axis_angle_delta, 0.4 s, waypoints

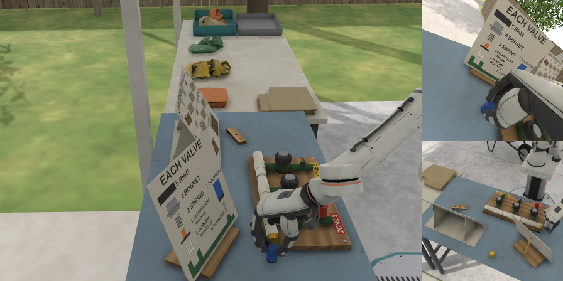R 749 337 928, 0 0 -100, 84 -54 0, 20, tips 22 45 176, 34 86 178, 9 87 178, -14 59 81, -31 59 74. Base. Camera 887 1140 1723, 2 -86 -51, -100 -2 -1

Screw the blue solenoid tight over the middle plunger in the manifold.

position: -2.2 -4.6 6.9; rotation: 0.21 0.22 0.95 4.7; gripper: 0.5; thumb: 0.1 1.1 -0.3; index: -0.1 -0.5 -0.2; middle: 0.0 -0.6 -0.2; ring: -0.1 0.2 -0.2; little: 0.0 0.1 -0.2
base: 0.0 0.0 0.0
